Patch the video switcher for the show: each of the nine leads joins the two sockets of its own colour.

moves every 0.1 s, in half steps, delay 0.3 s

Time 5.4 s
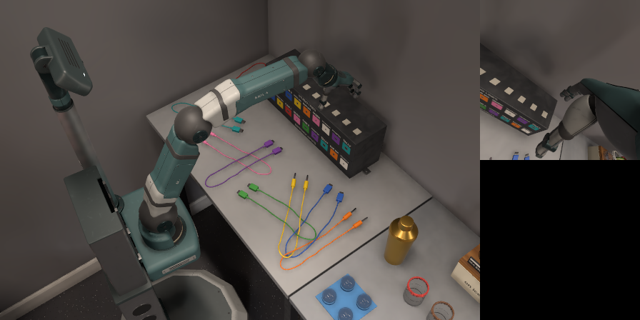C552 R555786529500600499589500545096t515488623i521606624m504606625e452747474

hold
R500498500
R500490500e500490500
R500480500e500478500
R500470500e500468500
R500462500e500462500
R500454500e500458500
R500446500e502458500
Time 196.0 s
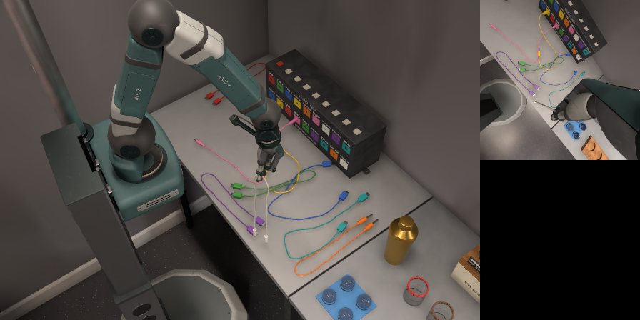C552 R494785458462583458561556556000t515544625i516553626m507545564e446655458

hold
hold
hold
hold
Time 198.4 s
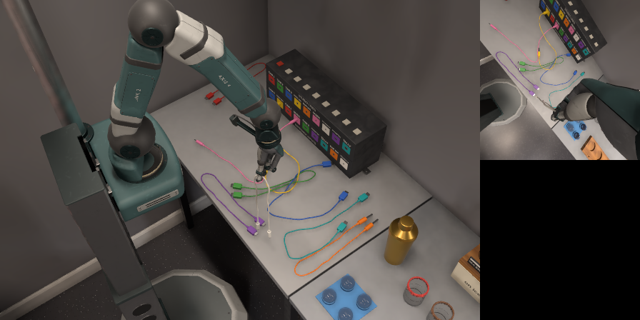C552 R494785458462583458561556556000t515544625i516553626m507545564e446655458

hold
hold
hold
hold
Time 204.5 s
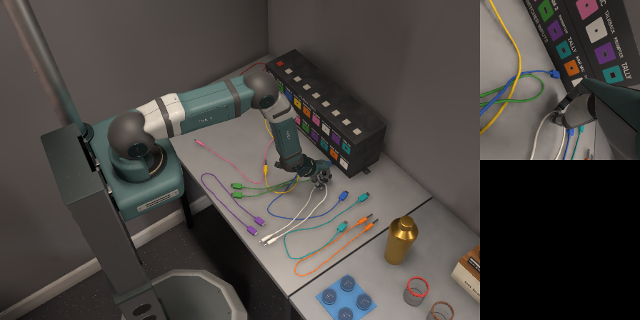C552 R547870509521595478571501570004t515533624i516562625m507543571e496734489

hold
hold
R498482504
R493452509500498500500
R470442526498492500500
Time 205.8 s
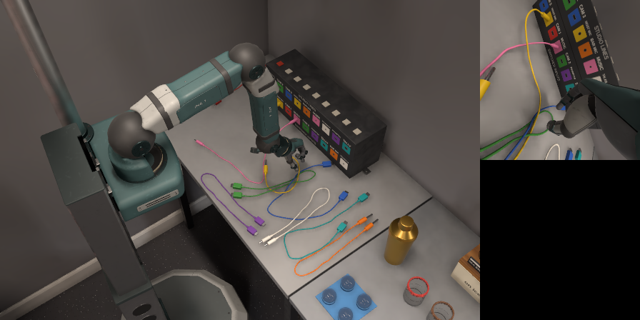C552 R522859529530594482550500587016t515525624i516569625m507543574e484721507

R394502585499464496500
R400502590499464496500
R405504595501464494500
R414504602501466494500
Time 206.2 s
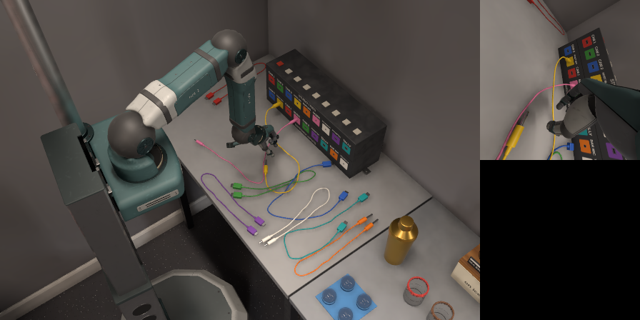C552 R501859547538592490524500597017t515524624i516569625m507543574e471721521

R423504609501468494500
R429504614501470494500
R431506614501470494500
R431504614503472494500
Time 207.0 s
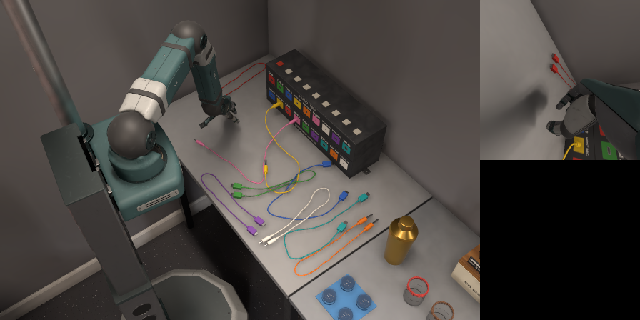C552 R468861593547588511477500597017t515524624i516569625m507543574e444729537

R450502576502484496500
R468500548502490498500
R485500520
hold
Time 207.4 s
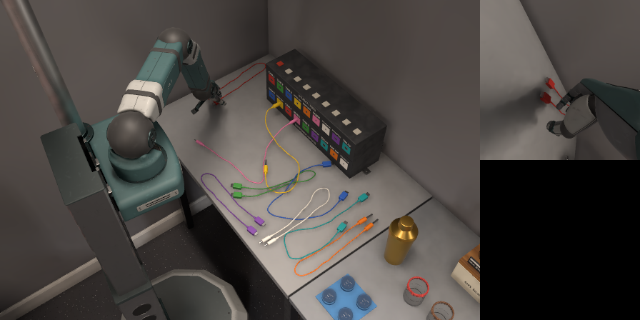C552 R455862615548585519462501592017t515524624i516569625m507543574e434738540

hold
hold
hold
R496512498512486483500
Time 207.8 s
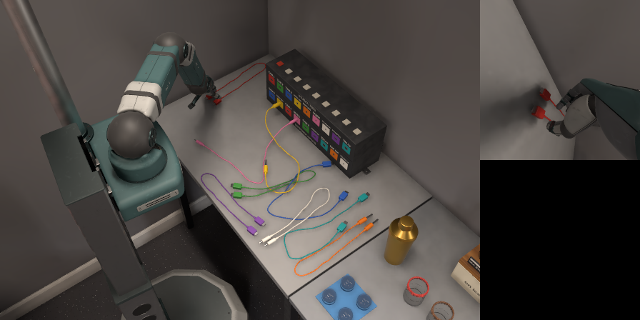C552 R452862620548585521459500591017t515524624i516569625m507543574e433739540

R495526493523472465500
R493538491526470455500
R495542493525474459500
R497540494516484474500
R499530496506494489500t500505500i500497500
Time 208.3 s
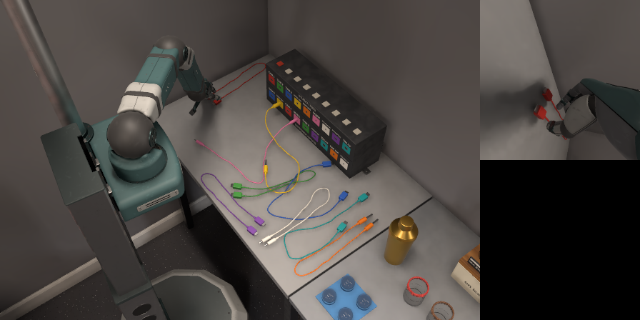C552 R452864620556576533450499587017t515524624i516569625m507543574e432743540

R500516498
Ri500497500
Rt500504500i500497500
Rt500503500
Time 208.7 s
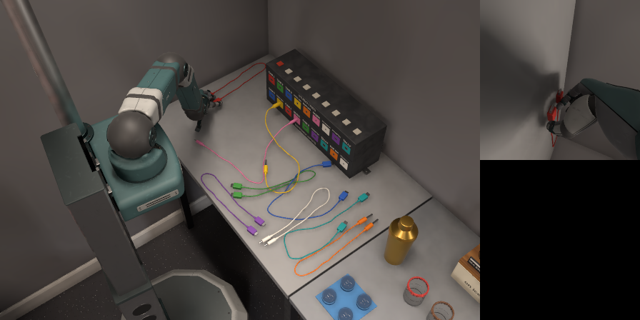C552 R452872619565559549439500580014t515526624i515567625m507543574e431757537

Rt500503500i500497500
Rt500504500i500497500
Rt500501500i500499500
Rt500504499i500496499m500501498
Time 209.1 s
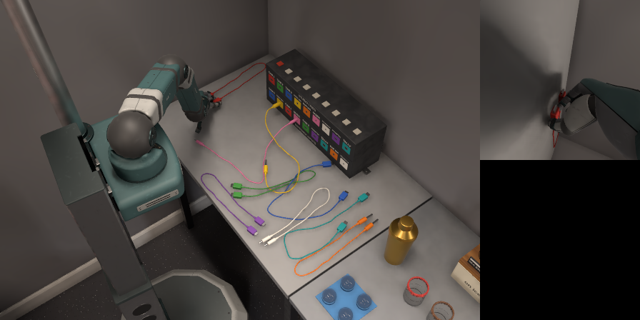C552 R452872619564559549440500580008t515531624i515565625m507543574e431757537

R500500500t500505498i501495498m500500497
R500500500500502502500t500507498i501493498m500500497
R500496502492508513500m500500497
R501494504483514526500m500500497
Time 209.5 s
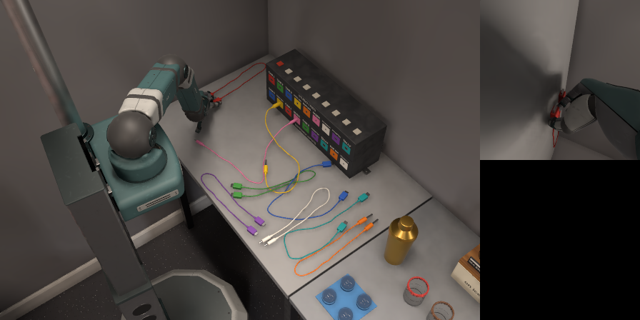C552 R452872619564559549440500580007t516532624i515564625m507543573e431757537

R505494507475524537500m500500497
R505494509474532545500m500500497
R505494507476540547500
R507496507480544548500t501506499m500500497
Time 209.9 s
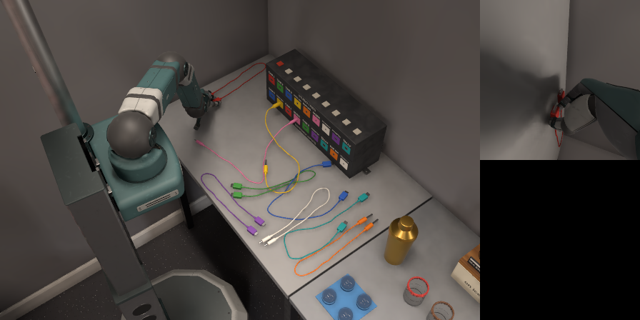C552 R452872620559571539446500584006t515532624i516563625m507544569e432752538

R505496505486542543500
R506498503492536533500
R504500502495522520500t502506498m500501499
hold
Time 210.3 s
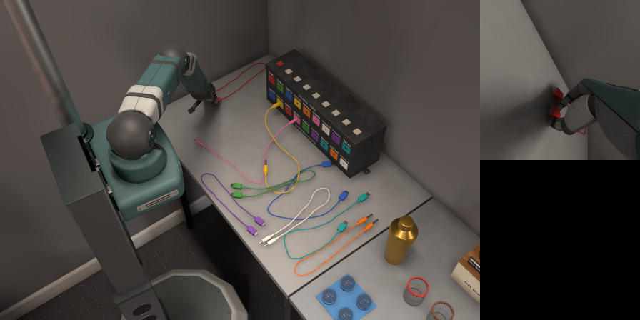C552 R452872620537592511473500596006t514532624i516563625m507544566e434749538

hold
hold
Rt502508498i501493498
R500498498t503513496i502488496
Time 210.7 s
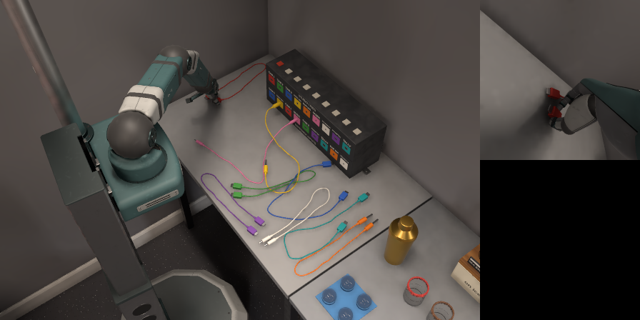C552 R452872620527596504486500599006t515532624i516563625m507544565e435750538

R500480498t503516495i502485495m500500499
R496456498500502502500i502485495
R482426486494514515500
R465404471488528527500m500501499
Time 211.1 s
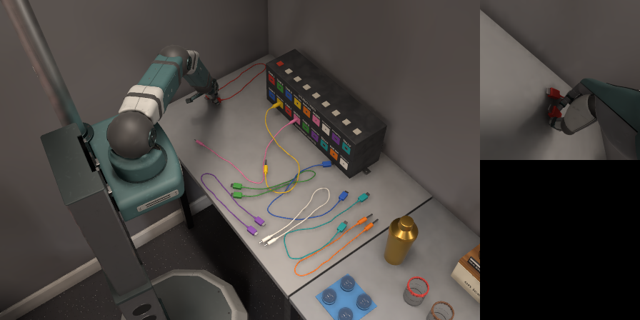C552 R452871620527596504486500599006t516533624i516563625m507544565e435748539

R453396462483538534500t501515495
R445396457481544538500
R443398454479548536500
R448404453478550533500
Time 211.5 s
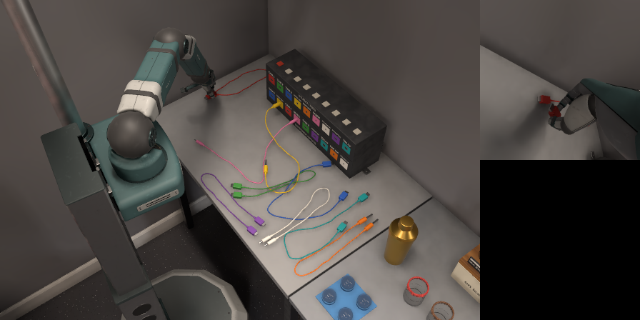C552 R447855616514599496500504600006t516533624i515563625m507545563e433725539

R458420454476556533500
R471442456474564531500
R495476459472576531500
R513502459468588528500
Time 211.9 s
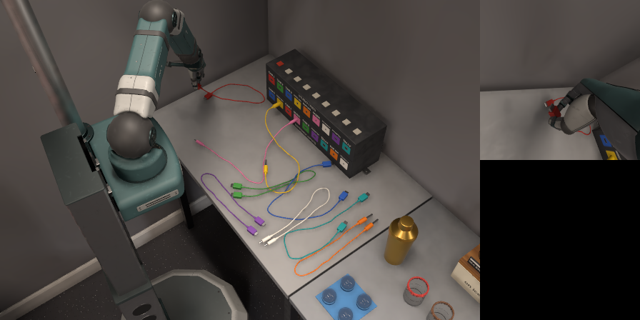C552 R436836607488598484527519594006t516533624i515563625m507545563e430708536

R524518459467594524500
R527522459467594520500
R527522459466594514500
R525522459465594508500
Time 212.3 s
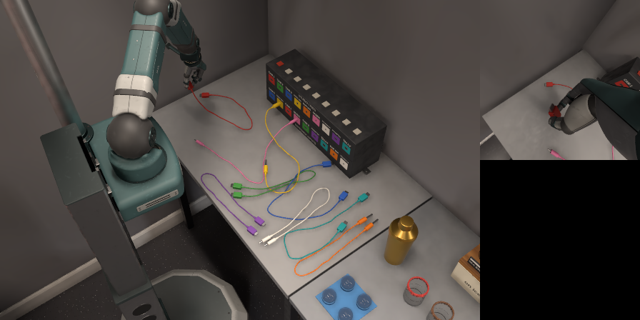C552 R433829596452586482568549554006t516533624i515563625m507545563e431701533

R524522457463594503500
R522522458462592497500
R519520460463588491500
R521522460461586487500
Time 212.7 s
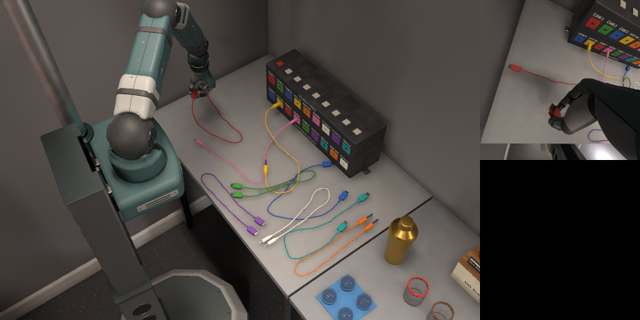C552 R438834588439579501578561485006t516533624i515563625m507545563e435706534

R534530458464580485500
R548540458468570484500
R566554456474562486500
R578564456477556487500
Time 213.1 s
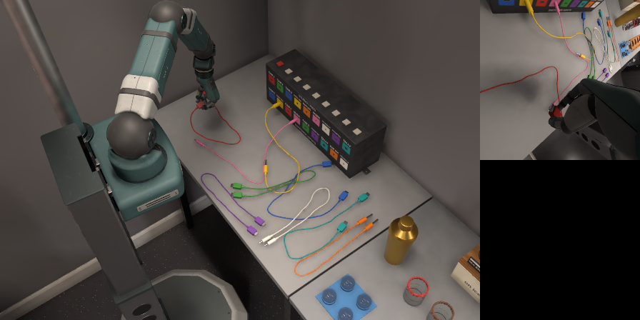C552 R443838581448584515556546431006t516533624i515563625m507545563e437711536

R585570453481552489500
R587570453481552489500
R587570455479552489500
R582568458481548489500t500515495i503484495
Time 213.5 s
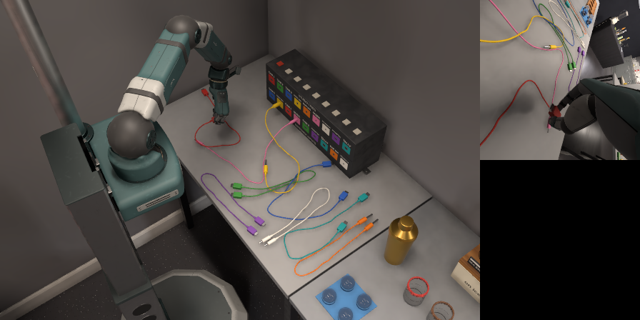C552 R460851570467593517514523404006t516533624i515563625m507545563e450729535

R560558470487534492500
R535542482493520495500
R513522494496510498500
hold
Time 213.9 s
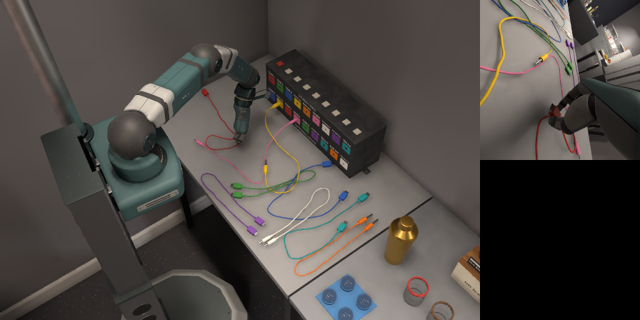C552 R479866560479597513480509402006t516533624i516563625m507545563e460751528

hold
hold
hold
R498500502
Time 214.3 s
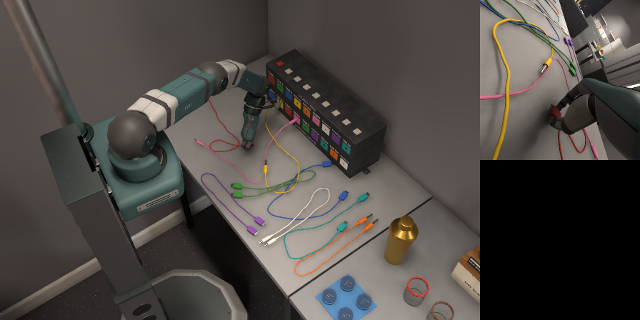C552 R482871559482598511473506404006t515533624i516563625m507545563e461756526

R496502501
R498502500500500500500
R500500500
hold
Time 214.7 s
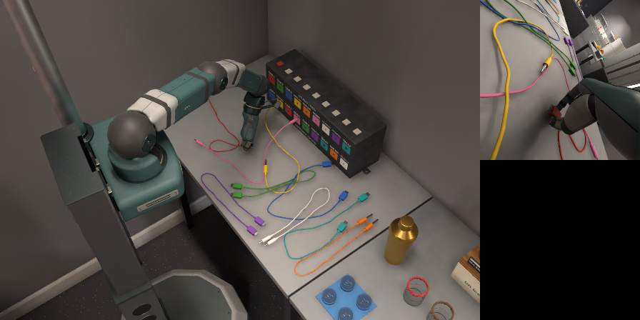C552 R482871559482598512474506404006t515533624i516563625m507545563e461756526

hold
R498498500t501512496i501487496
Rt500505499i500495499
Rt500499500i500501500
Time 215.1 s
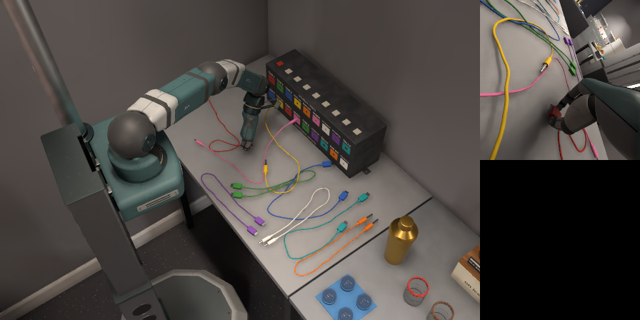C552 R482871559482598511474506404006t515533624i516563625m507545563e461756526

R498496500t500497500i501503500
R502472498t500495500i501505500
R506446497t500491500i500507500m500499505
R502438498m499499506
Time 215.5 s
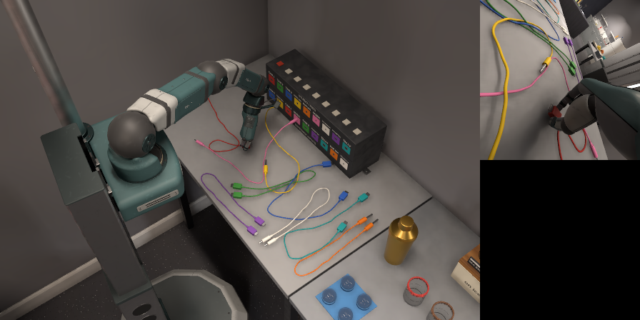C552 R481870559482598511474506404008t515532624i515564625m507545563e461756526

R496444501t500495500i499502500m499500506
R494466503m499500506
Rm500499505
Rm500500502
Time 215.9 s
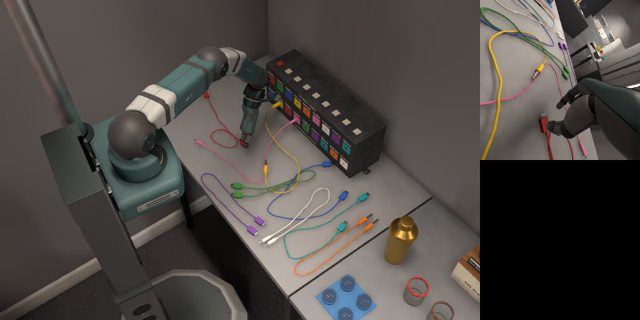C552 R482859559482598512474507404019t515523624i516571625m506544568e462741528

Rm500500502
Rm500500502
Rm500500502
R494500511510492499500t500503500i500497500m500500501
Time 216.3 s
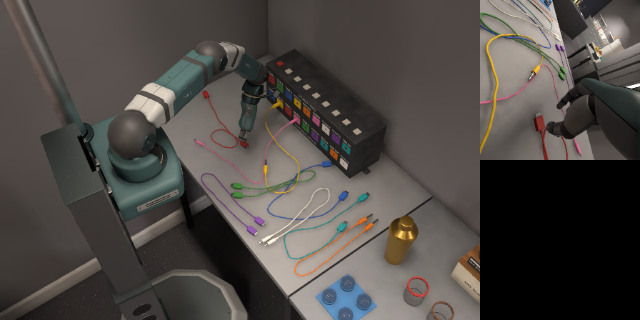C552 R481857559482598511474506404019t515523624i515571625m506544572e462740529

R486502532527476497500t501513498i501488498m500500498
R472504557545458494500t501506499i501494499m500500499
R464508576560444488500t500498501i500502501m500500501
R461508586567436482500i499507501
R460508588565432478500i499505501m500500501
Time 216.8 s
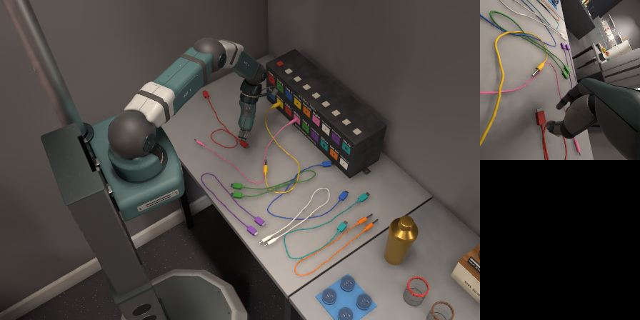C552 R479858564481596522486520403010t515529623i516564624m506544573e459733530

R462508590564430474500
R462510592563432468500t500499500
R462510592561434464500
R460510594560436457500
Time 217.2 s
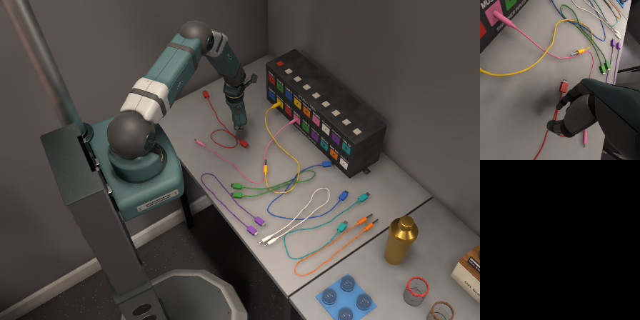C552 R470859584474580554534560428016t515525625i515569625m506544574e451724534

R459510596559440453500
R461510596557444449500
R461510596556448443500
R459512596556454439500
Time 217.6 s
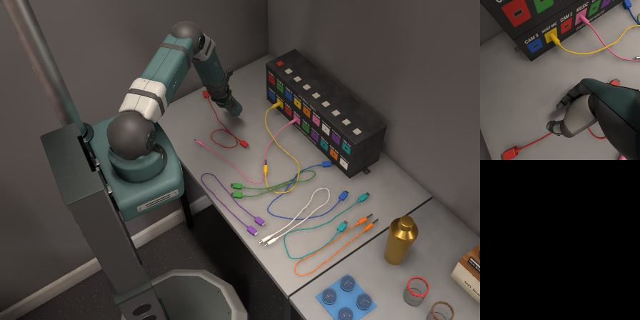C552 R462860605463562570576563484017t515524625i515570625m506544574e444733537

R463510582550464444500
R470508563540476457500
R481504540526486471500
R494502515514494488500
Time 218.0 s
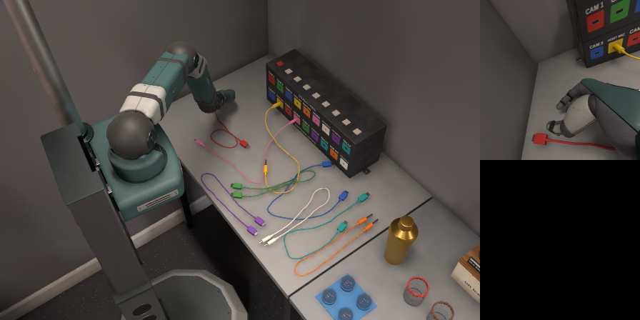C552 R453862626459549577591523535017t515524625i515570625m506544574e438756536

hold
hold
R502502498500500500500
hold
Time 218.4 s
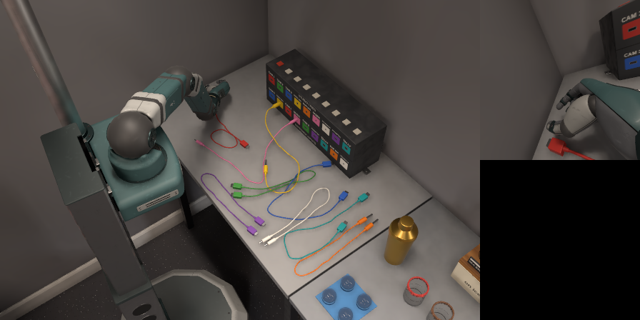C552 R449862633460544580589500545017t515524625i515570625m506544574e435766533

R500500500
hold
hold
R502500498
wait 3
R489506494500498500500
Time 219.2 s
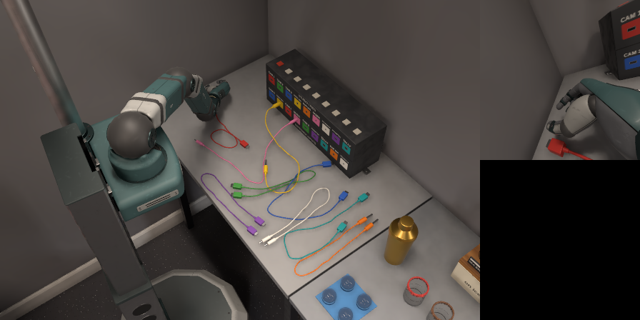C552 R450862633460544580590500545017t515524625i515570625m506544574e435766533

R477512489
R472516484500496500500
R479512489
hold
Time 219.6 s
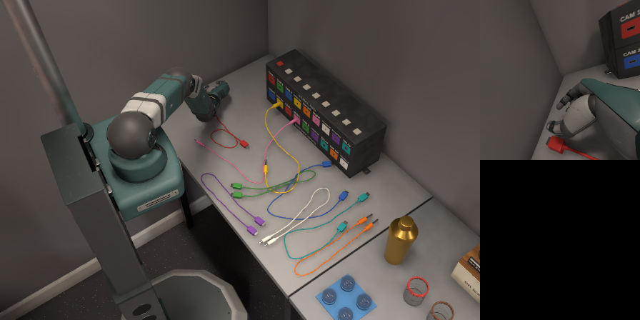C552 R447864632459544580589500546017t515524625i515570625m506544574e434767533

hold
hold
R509490507487496492500
R518482514472494484500
R522480517468492482500
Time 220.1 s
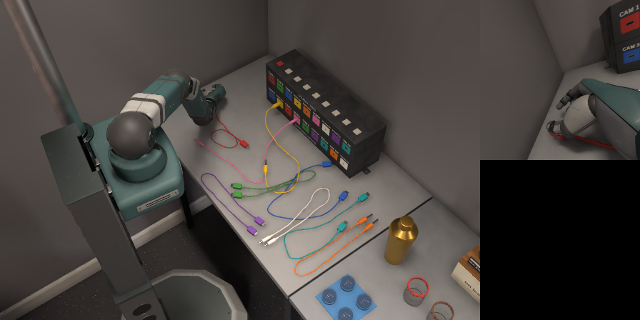C552 R445865630458544579588500547017t515524625i515570625m506544574e433768533

R521484513472490484500
R513490508483494490500
hold
hold
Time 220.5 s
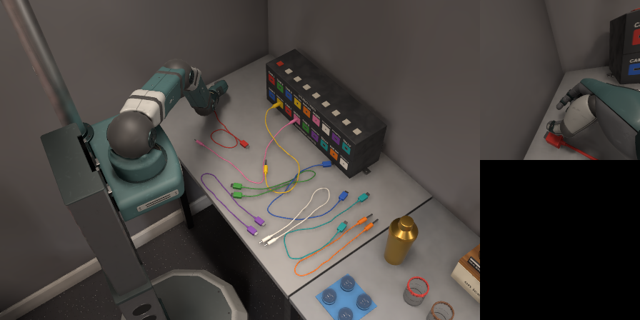C552 R448863633460561568586500551017t515524625i515570625m506544574e436757536

hold
R491506495500498500500
R479512489
R472518484500496500500
R468520484500496500500
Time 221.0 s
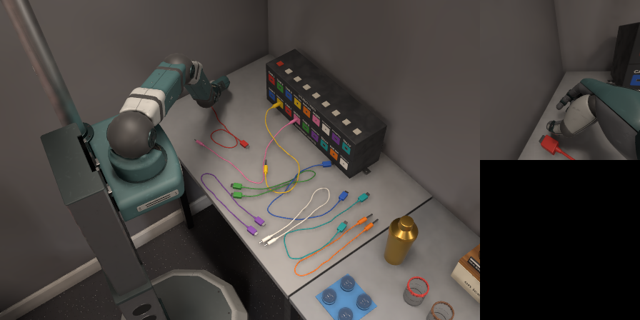C552 R449862633460566564585500552017t515524625i515570625m506544574e436756537

R474526486500496500500
R481530491
R491528495
R496520498t500506500i500495500
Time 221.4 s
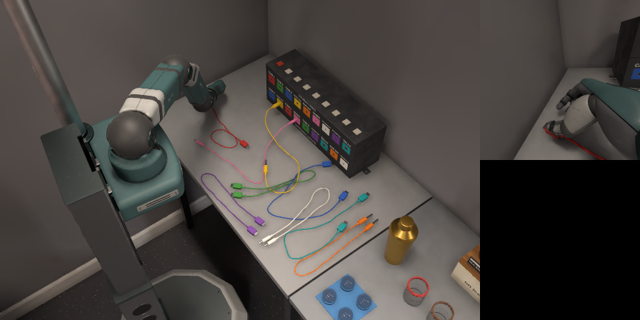C552 R444866630459566563584500555017t515524625i515570625m506544574e434757537

R500512498500500500500
R500502500t500506500i500494500
Rt499505500i500494500
Rt499505500i500494500
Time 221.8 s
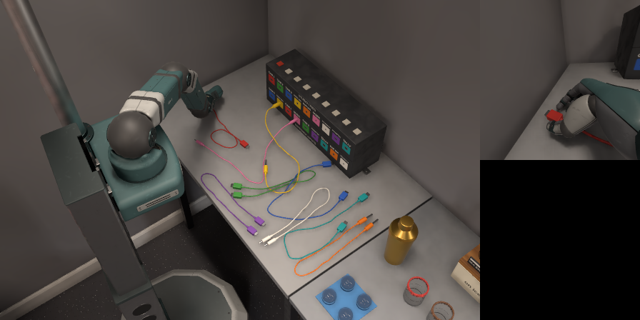C552 R442872629458566563583500556016t515525625i515569626m506544574e433763535

Rt499502499i500498499
Rt500506498i501495498m500500498
Ri501495498m500500497
R500500500498498498500t500505499m500500497
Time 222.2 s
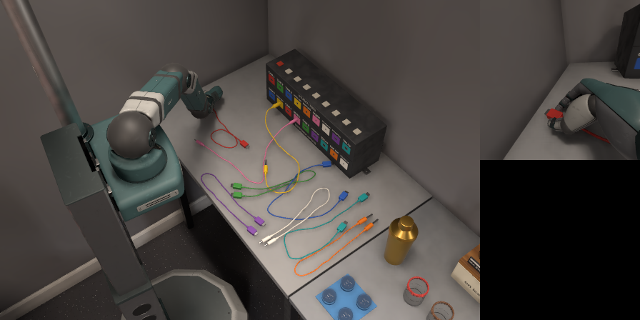C552 R442872629458566563583500556008t516530625i515563626m506544574e432763535

R500498502487492490500m500500497
R499496506474484481500m500500497
R499496510465474471500i500496499m500500497
R497496510462464465500
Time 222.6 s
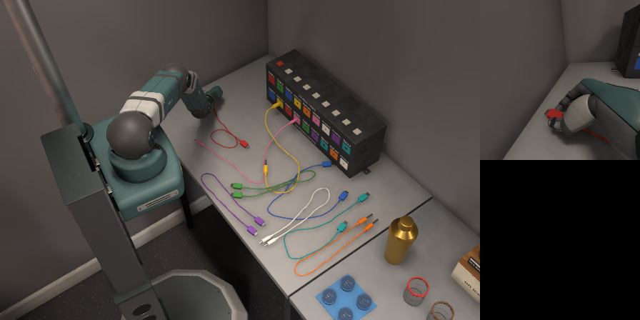C552 R441872629458567561582500557007t516531625i516563625m506544571e433762535

R497498510461454459500
R495498507463446457500
R493500507470438454500t497504498
R491500507476432451500t497505499i501495499
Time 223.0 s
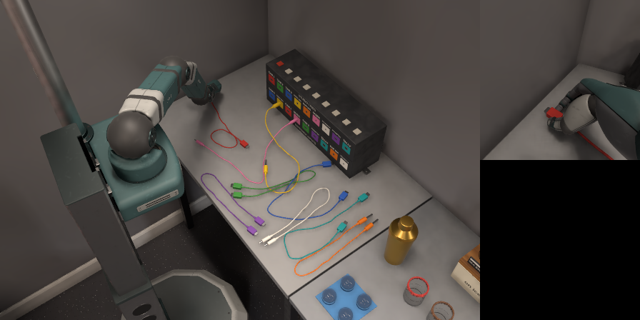C552 R441872630466588533568499574007t517531625i515563625m506544568e432757537

R490502503485426448500t496504499
R490502501491426446500
R490502499496436453500t499504499
R492504499501452464500
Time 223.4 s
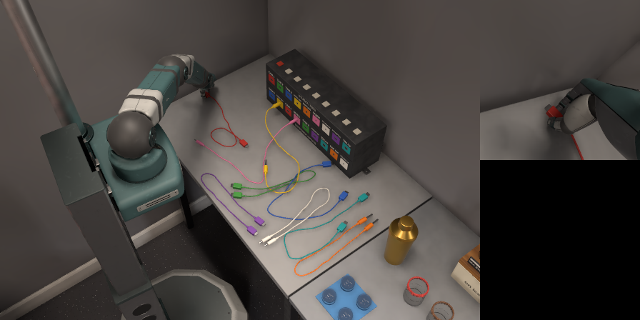C552 R441872630493600502526500596007t516531624i515563625m506544568e430759537

R494504499503472480500t500505499
Rt500506499m500500499
Rt500507498i501494498m500500498
Ri501493498
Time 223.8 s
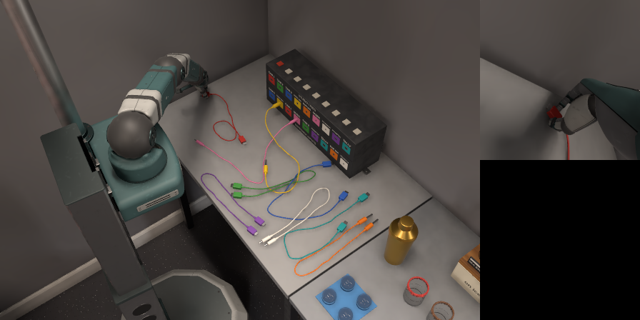C552 R441871630521598503487500599007t515531624i515562625m506544568e428759537

Rt501509498i501492498m500500498
Rt501514496i502486496
R500500498t502517495i503484495m500501498
R500482498t502518494i503483494m500501498
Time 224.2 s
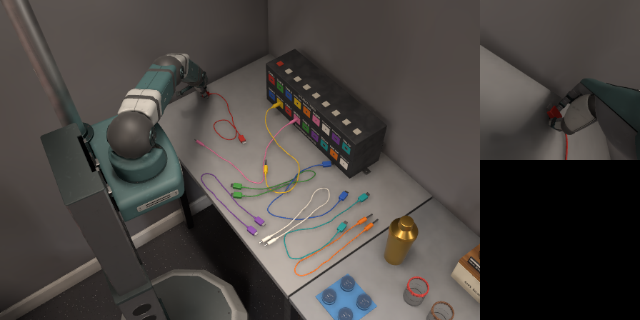C552 R440871630524597504482500598007t515531624i515562625m506544566e428758537

R498454498499504504500m500501498
R491416489494516513500t501512496i501488496m500500498
R481390475486530526500t501510497i501490497
R476378469481542534500t502512496i502488496
